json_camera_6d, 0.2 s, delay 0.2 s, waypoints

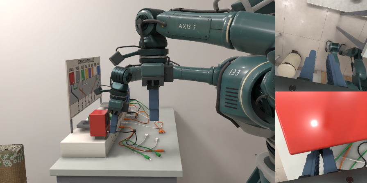R -92 144 1099, -16 97 16, 10 -14 99, 9. L 39 53 677, 3 99 14, 9 -15 99, 22. Base. Camera 392, -3 -99 -14
{"right": {"position": [-0.092, 0.144, 1.099], "rotation": [-0.982, -0.174, 0.071, 0.096, -0.141, 0.985], "gripper": 0.009}, "left": {"position": [0.039, 0.053, 0.677], "rotation": [-0.995, 0.014, 0.094, 0.091, -0.146, 0.985], "gripper": 0.022}, "base": [0.000, 0.000, 0.000]}

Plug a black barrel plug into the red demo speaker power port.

{"right": {"position": [-0.103, 0.144, 1.100], "rotation": [-0.982, -0.179, 0.065, 0.091, -0.141, 0.986], "gripper": 0.000}, "left": {"position": [0.039, 0.053, 0.677], "rotation": [-0.996, 0.008, 0.087, 0.085, -0.144, 0.986], "gripper": 0.022}, "base": [0.000, 0.000, 0.000]}
